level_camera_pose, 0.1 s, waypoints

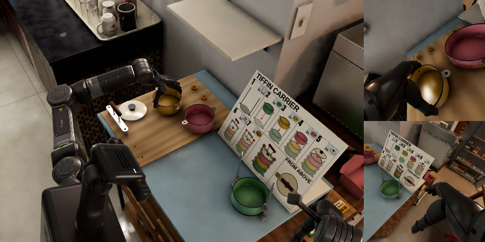R 319 831 434, -21 96 19, 66 0 75, 96, tips 15 -12 123, 21 106 124, 4 106 125, -13 107 122, -28 104 102. L -51 1038 1108, 0 100 0, -75 0 -66, 96, tips 16 18 120, 22 -113 119, 4 -111 124, -13 -107 122, -28 -104 102. Base. Camera 1088, 1 73 69, 100 -1 0
R580708359479596519566500575096t500500500i500500500m500500500r500500500l500500500 L487760527500600500425500434096t500500500i500500500m500500500r500500500l500500500 B500500500

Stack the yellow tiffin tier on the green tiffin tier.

R580708359479596520567500574096 L488756527500600500425500434096t500477505i499518505m501518502r501507502
